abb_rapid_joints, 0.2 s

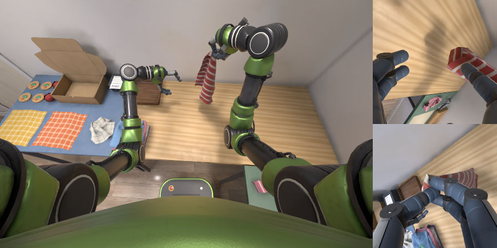R joints -2 32 130 37 -95 142, 616 -120 452, 58 14 -80, -40 -81 -43, 0, tips 0 -2 143, 12 2 146, -12 -1 144. L joints 4 21 98 69 -80 131, 628 69 242, 14 -60 -79, 41 -69 59, 70, tips 0 44 146, 12 -43 146, -12 -43 147. Torso joints 643. Base. Head 0 63. Camera 98 0 829, 45 0 -89, 0 -100 0
T_ROB_R: MoveAbsJ [-1.8,32.1,129.9,37.5,-95.1,142.2], vmax, fine, tool0;
T_ROB_R: g_MoveTo 0.0;
T_ROB_R: Set_thumb [0.0,-1.6,142.7];
T_ROB_R: Set_index [11.5,2.4,145.7];
T_ROB_R: Set_middle [-11.5,-1.0,144.4];
T_ROB_L: MoveAbsJ [3.5,20.7,98.0,69.3,-80.4,131.3], vmax, fine, tool0;
T_ROB_L: g_MoveTo 69.9;
T_ROB_L: Set_thumb [0.0,44.2,145.6];
T_ROB_L: Set_index [11.5,-42.8,146.3];
T_ROB_L: Set_middle [-11.5,-42.9,146.5];
Set_torso [643.1];
Set_base [0.0,0.0,0.0];
Set_head [0.0,63.0];

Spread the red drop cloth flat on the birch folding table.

T_ROB_R: Set_thumb [0.0,21.2,127.7];
T_ROB_R: Set_index [11.5,-19.7,132.6];
T_ROB_R: Set_middle [-11.5,-19.2,133.5];
T_ROB_L: MoveAbsJ [3.9,21.6,94.8,73.6,-75.4,136.5], vmax, fine, tool0;
T_ROB_L: g_MoveTo 70.2;
T_ROB_L: Set_thumb [0.0,44.5,145.6];
T_ROB_L: Set_index [11.5,-43.1,146.3];
T_ROB_L: Set_middle [-11.5,-43.2,146.5];
Set_base [-0.1,0.2,0.0];
